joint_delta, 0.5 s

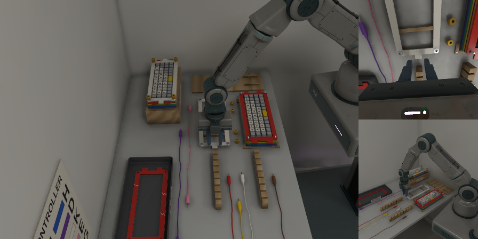R joints -13 45 -9 103 12 32 -85, 570 58 48, 1 0 -100, -99 15 -1, 28. Torso joints 552. Base. Camera 739 930 980, -4 -73 -68, -99 12 -7

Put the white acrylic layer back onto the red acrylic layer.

R508526509498502475497500 B500500500
